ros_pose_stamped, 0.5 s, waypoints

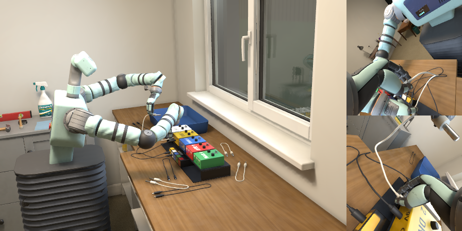R 579 -28 84, 4 0 -100, -4 100 0, 7, tips 16 29 105, 22 47 106, 5 50 106. L 493 18 225, -1 0 -100, 58 82 -1, 7, tips 13 -28 104, 21 -45 105, 6 -49 105. Base. Camera 51 -1932 804, 27 92 -29, 95 -29 -5
right_pose: {position: {x: 0.5789, y: -0.0278, z: 0.0843}, orientation: {x: -0.018, y: 1.000, z: 0.002, w: 0.020}}
right_gripper: {position: 0.0069}
right_thumb: {thumb_x: 0.0165, thumb_y: 0.0287, thumb_z: 0.1054}
right_index: {index_x: 0.0224, index_y: 0.0467, index_z: 0.1064}
right_middle: {middle_x: 0.0050, middle_y: 0.0497, middle_z: 0.1062}
left_pose: {position: {x: 0.4932, y: 0.0177, z: 0.2249}, orientation: {x: -0.302, y: -0.953, z: 0.003, w: 0.003}}
left_gripper: {position: 0.0067}
left_thumb: {thumb_x: 0.0128, thumb_y: -0.0277, thumb_z: 0.1038}
left_index: {index_x: 0.0208, index_y: -0.0452, index_z: 0.1049}
left_middle: {middle_x: 0.0061, middle_y: -0.0488, middle_z: 0.1049}
base: {forward: 0.0000, left: 0.0000, turn_left: 0.000}

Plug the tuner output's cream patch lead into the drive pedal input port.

right_pose: {position: {x: 0.5772, y: -0.0280, z: 0.0835}, orientation: {x: -0.017, y: 1.000, z: 0.001, w: 0.021}}
right_gripper: {position: 0.0201}
right_thumb: {thumb_x: 0.0120, thumb_y: 0.0239, thumb_z: 0.1043}
right_index: {index_x: 0.0196, index_y: 0.0552, index_z: 0.1049}
right_middle: {middle_x: 0.0052, middle_y: 0.0551, middle_z: 0.1052}
left_pose: {position: {x: 0.4919, y: 0.0176, z: 0.2260}, orientation: {x: -0.302, y: -0.953, z: 0.003, w: 0.002}}
left_gripper: {position: 0.0000}
left_thumb: {thumb_x: 0.0146, thumb_y: -0.0453, thumb_z: 0.0973}
left_index: {index_x: 0.0183, index_y: -0.0371, index_z: 0.1015}
left_middle: {middle_x: 0.0048, middle_y: -0.0402, middle_z: 0.1010}
